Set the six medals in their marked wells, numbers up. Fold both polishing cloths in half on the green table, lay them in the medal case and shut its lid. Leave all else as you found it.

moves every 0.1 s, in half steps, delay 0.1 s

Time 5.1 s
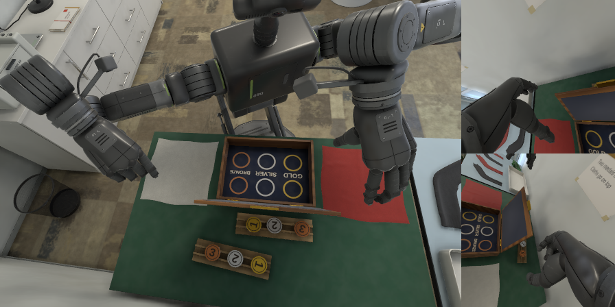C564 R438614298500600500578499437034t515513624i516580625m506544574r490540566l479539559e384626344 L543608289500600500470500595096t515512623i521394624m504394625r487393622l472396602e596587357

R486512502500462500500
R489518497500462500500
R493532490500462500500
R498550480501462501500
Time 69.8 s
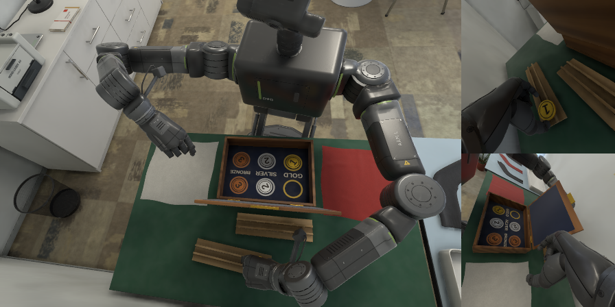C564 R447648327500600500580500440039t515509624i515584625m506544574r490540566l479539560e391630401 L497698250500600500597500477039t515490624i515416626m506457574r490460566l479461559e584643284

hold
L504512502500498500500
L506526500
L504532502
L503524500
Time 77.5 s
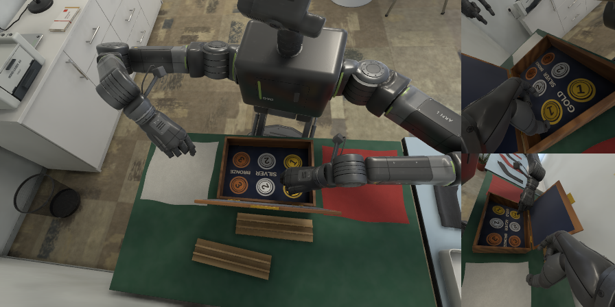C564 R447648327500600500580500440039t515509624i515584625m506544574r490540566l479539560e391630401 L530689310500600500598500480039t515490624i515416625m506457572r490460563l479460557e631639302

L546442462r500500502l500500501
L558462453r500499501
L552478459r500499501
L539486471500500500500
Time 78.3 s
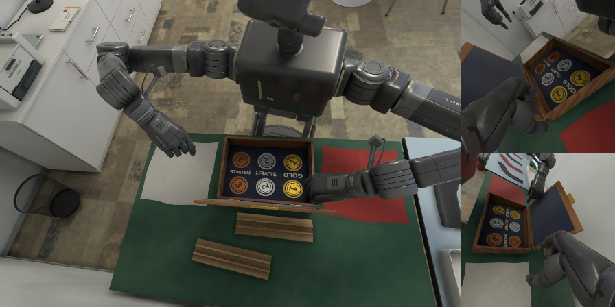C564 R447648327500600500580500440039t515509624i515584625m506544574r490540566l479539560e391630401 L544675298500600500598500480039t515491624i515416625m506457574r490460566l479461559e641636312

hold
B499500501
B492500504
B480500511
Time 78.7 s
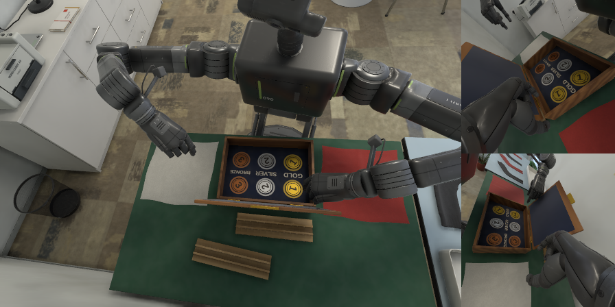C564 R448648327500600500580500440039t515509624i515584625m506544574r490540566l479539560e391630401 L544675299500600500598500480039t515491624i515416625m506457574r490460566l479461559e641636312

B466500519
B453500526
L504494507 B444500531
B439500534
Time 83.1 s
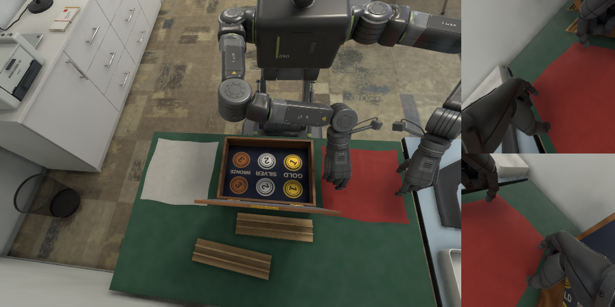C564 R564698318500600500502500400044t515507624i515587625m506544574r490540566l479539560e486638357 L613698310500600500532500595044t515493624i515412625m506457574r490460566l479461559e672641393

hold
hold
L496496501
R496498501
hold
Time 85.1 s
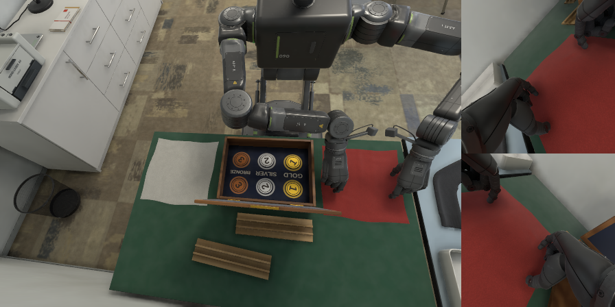C564 R565707318500600501502501400044t515507624i515587625m506544574r490540566l479539560e486650358 L612707311500600500532500595044t515493624i515412625m506457574r490460566l479461559e671643392

hold
R497504500
hold
R499504501 L501506501501500499500
hold
Lt501500500i499500500
Rt500505500i500495500 Lt500494500i499505500
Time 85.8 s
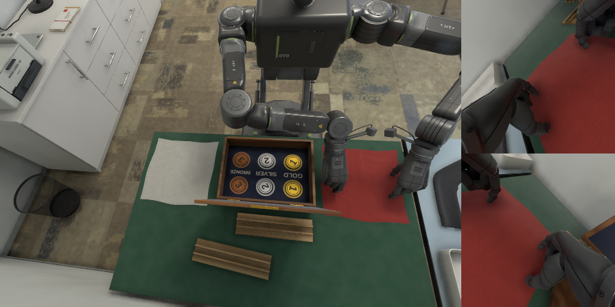C564 R565707318500600500502500400044t514506624i515587625m506544574r490540566l479539560e486651358 L612707311500600500532500595043t514493624i515413625m506457574r490460566l479461559e671643392

L500504503
Li500505500
Ri501495500
Li500505500
Rt501500500i501494500 Li500501500
Ri500494500 L501506504
hold
Ri500494500 Li500501500
R497506503 L500504503t501499500i500502500
L500504503500500500500t501492500i500509500m500500499r500500499l500500499
Ri500494500 Lt501485499i501516499m500500497r500500497l500500497
R497504503 Lt501481499i501519499l501500497
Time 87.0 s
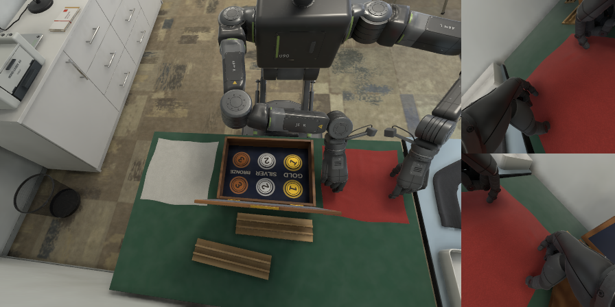C564 R565707317500600500502500400043t515506624i515584625m506544574r490540566l479539560e486651358 L612707311500600499532500595041t514492624i515415625m506456574r490460565l478461559e671643392

L500506503t502480498i502517498m500500497r500500497
Rt501505500i501496500 Lt501481497i501514498m500500497r500500497l501499498
Rt501512500i501489500m500500498r500500498l500500498 L499504501t502481497i501511498m500500497l501499498
R499506501t501518499i502482498m500500497r500500497 L499502499500500500500t501481497i500508499m500500497r500500497l500500498
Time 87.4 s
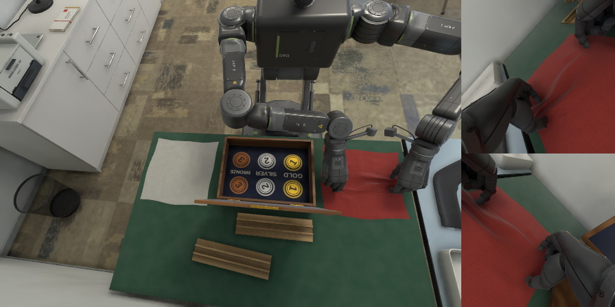C564 R565707318500600500502500400042t515506624i514583625m506544574r490540566l479539560e486651358 L612707311501600500532500595018t515478623i517435623m506456569r490460561l479460555e671643392

Rt501519499i502481498m500500497l501500497 L499502501t501486498i500507499m500500497r500500497l500500498
Rt501518498i502483497m500500497r500500497 Lt501491498i501507498m500500497l500500498
Rt502520498i501489498m500500497r500500497l501501498 Lt501493499i501508498m500500497r500499498l500499498
Rt502520497i501492498m500500497r500500497l500500498 Lt501494499i501507499
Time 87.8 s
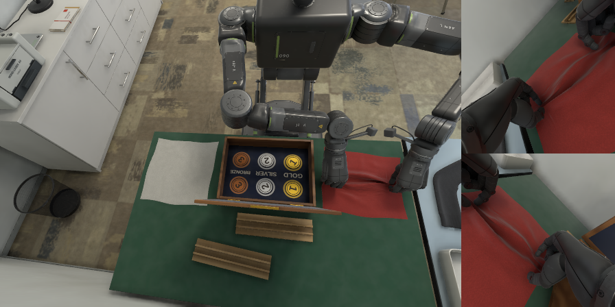C564 R565707318500600501503501400022t514516624i517563623m506544570r490540562l479540556e486651358 L612708311500600500532500595000t516462621i517443622m506457565r490460558l479460553e671644392

Rt502518497i501493499m500500497r500500497l500500498 Li500505499m500499498r499499498l500499499
Rt501516497i500494499m500500497l500500498 Lt500494499i500506499r499499499l500499499
R496504498t501513497i500495499m500500497r500501497l500501498 Lt501492498i501507498m500499499
Rt501512498i500495499m500500497l500501498 L500502500r500498499
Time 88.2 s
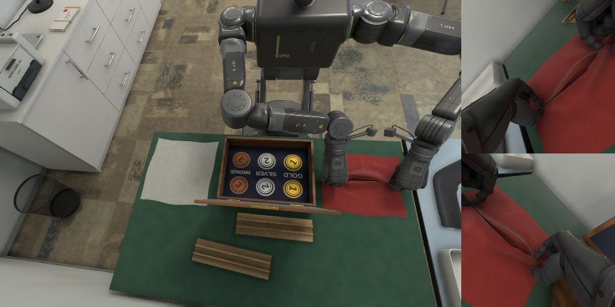C564 R565708318500600501503501400004t515530622i517554621m506544566r491540559l479540554e486651358 L612708311500600500532500595000t516461622i517446622m506456563r490459557l478458551e671644392

R496504501t501510498i500495499m500501498l500501498 Lt501491497i501508497
Ri501495499m500501498r499501499 L499504501t501490497
Rt501508498i501495499m500501499l500501499
Rt501509498i501494499r499501499 Lt501490497
Ri501493498r500502499 Li502509497
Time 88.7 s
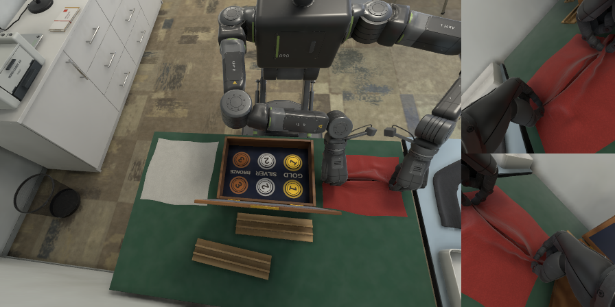C564 R565708318500600501502501400000t516536622i518551622m506545563r490542556l478542551e486651358 L612707311500600500532500595000t516460622i517446623m506455563r490457556l478458551e671643392

Rt501510497i501492498 L500504500
R497504500t501511497i501492497
Rt501512497i501492497 L500504503501500499500t501489496
Ri501491497 Li501510496
Rt501513496
Ri502490496
Rt501514495i502490496
hold
R497502503t501512496i501492497 L500500503t500491497i501508497
R497490506t501511497e501514501 L500488506t501492498i501507498
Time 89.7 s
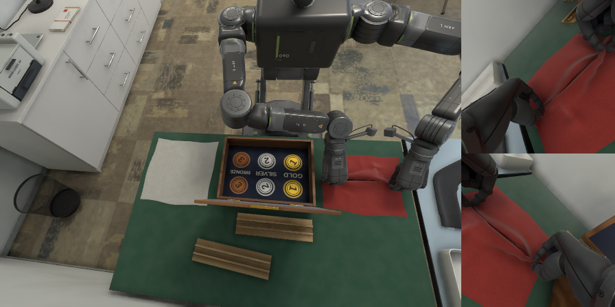C564 R565707318500600501502501400000t516536623i518550623m506545563r490543556l478542551e486651358 L612707311501600500532499595000t516460622i517446623m506455563r490457556l478458551e671643392

R500474508t500510497i500494498e501514501 L500472511t501493498i501506498
R501458513i501494498 L498456516
R501452516 L498452516i501506498
R501460513t501509497 L497458511t500494498
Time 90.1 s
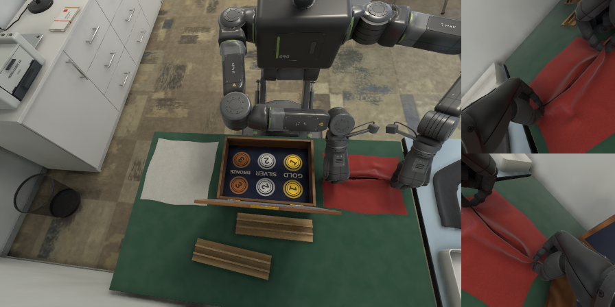C564 R565703319500600501502501400000t515536624i517550624m506545563r490543556l478542551e486652358 L612703313501600501532499595000t516460623i517446624m506455563r490457556l478458551e672643394

R500474508i501494498 L497472508
R501486504 Li500505498
Lt500495498
hold
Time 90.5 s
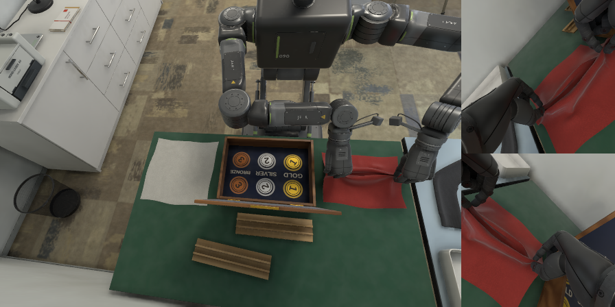C564 R566697321500600500502500400000t515536623i517550624m506545563r490543556l478542551e486649358 L612697315501600501532499595000t516460623i517446624m506455563r490457556l478458551e673641395

R497498503 Li501505499
R498492507t501508498 L498492507
R499478520 L501476518
R502458534 L503456535
R503438550500498500500t501509498e503458497 L503438552500498500500
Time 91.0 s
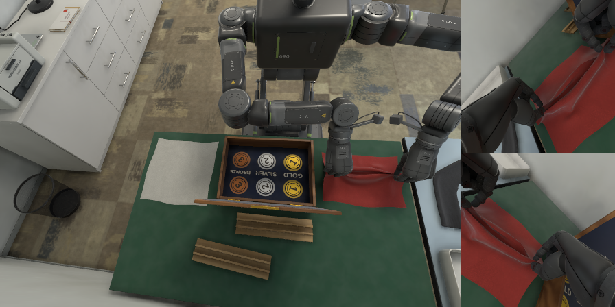C564 R566696322500600501502501400000t515536624i517550624m506545563r490543556l478542551e486649357 L612695316501600501532499595000t516460623i517446624m506455563r490457556l478458551e673641397

R504426560e503432497 L504426560
R504422562500496500500e507408502 L505424564500498500500
R506424561t501509497e507398507 L504426562500498500500
R504428557500498500500i501493498e508408512 L504428560
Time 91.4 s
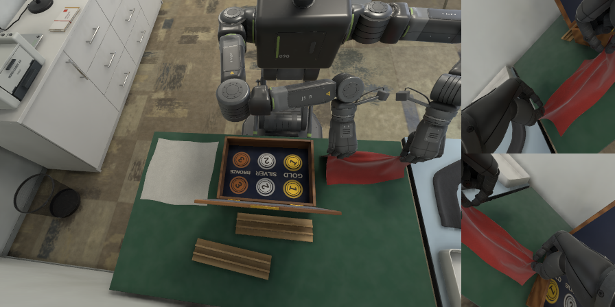C564 R567682333500600500504500400000t515537624i517551624m506545563r490543556l478542551e486636357 L614682327501600500530500595000t516461623i517446624m506455563r490457556l478458551e676639406

R502442548e510430513 L503442550501498501500
R501464533e507454510 L501464533
R501494513t501510497i501492497e506476506 L498492513
R497526491500498500500e499504499 L497522491
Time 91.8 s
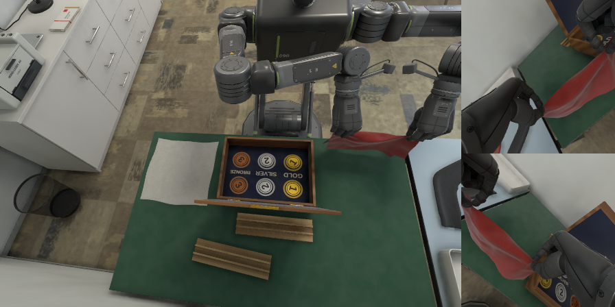C564 R568670343500600500505500400000t515536624i517550625m506545563r490543556l478542551e487620360 L615670337500600500529500596000t516461623i517446624m506455563r490457556l478458551e677639413

R495544472500498500500e496530493 L495544474
R493556460e495550489 L494556462
R491556453 L493556455
R493554449e495554491 L491554447
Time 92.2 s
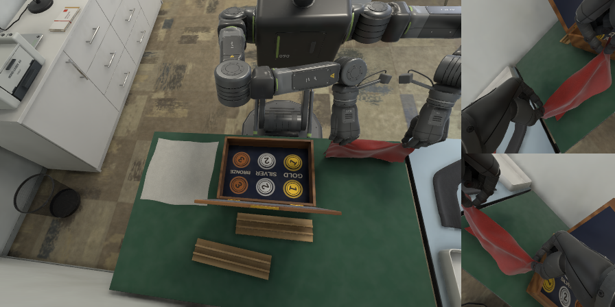C564 R567678338500600500506500400000t515536624i517550625m506545563r490543556l478542551e486624358 L614678333500600501529499596000t516461623i517446624m506455563r490457556l478458551e677639411

R493548446e494560494 L492548445
R492548445e496556496 L492546445
R492546445e497558497 L492546445
R490546443e501558499 L492546445
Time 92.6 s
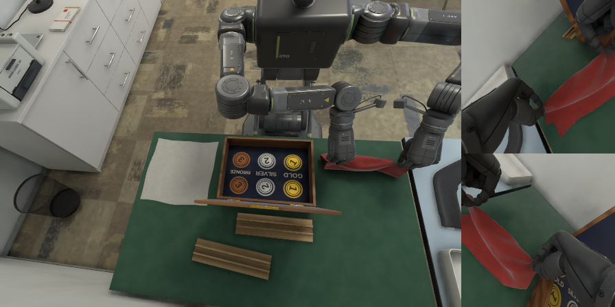C564 R566689327500600501506501400000t515536624i517550625m506545563r490543556l478542551e485636357 L613689321500600501529499596000t516461623i517446624m506455563r490457556l478458551e675640401

R492544445 L492544445
R492542445 L492540445
R491538447 L493538446
R493530449 L493532449
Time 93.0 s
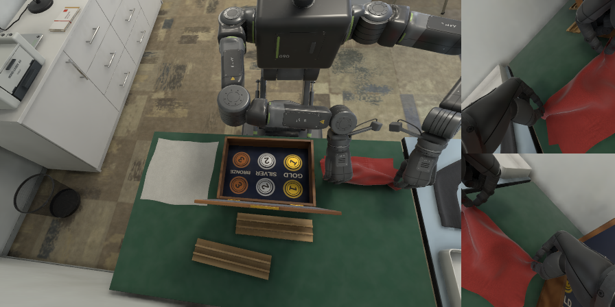C564 R564699315500600501506501400000t515536624i517550625m506545563r490543556l478542551e485645357 L611699309500600501529499596000t516461623i517446624m506455563r490457556l478458551e671642391

R494524453e513528505 L493524455e480504461
R495518460e513532505 L494518462
R496510473 L495508472
R496504487 L496504484
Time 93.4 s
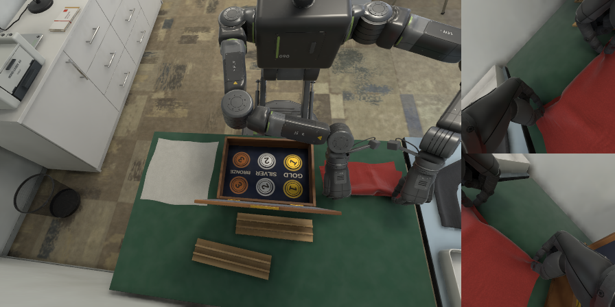C564 R563705304500600501506501400000t515536624i517550625m506545563r490543556l478542551e487651358 L610705299500600501529499596000t516461623i517446624m506455563r490457556l478458551e666644383

hold
hold
hold
hold
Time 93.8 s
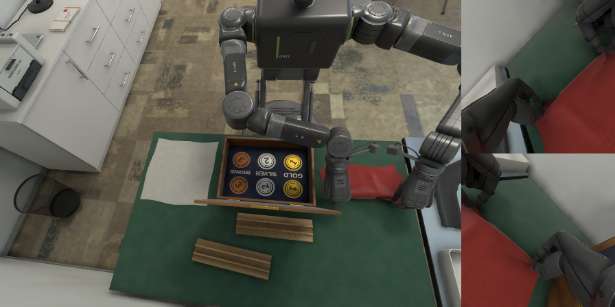C564 R563706302500600500506500400000t515536624i517550625m506545563r490543556l478542551e488652358 L610706297500600501529500596000t516461623i517446624m506455563r490457556l478458551e665644381

Rt501509497i501494498 L499496501t500495499i500503499
R499496501t500499499i499505500m500499503r500499502l500500501 Lt500504501i499495501m500501504r500502502l501501502
R499494501t500487500i498519501m500499508r500498507l501498505 L497494503t500517502i499483502r500502506l500501504
Rt500481501i498526501m500499507r500498506 L498494504t500522501i499478501m500501509l501502507
R499494501t500483501l500499503 L500492503i499483500m500500505r500501504l501502506
Rm500500502r500500502l500500502 Lt499509500m500500506r500500502l500501504
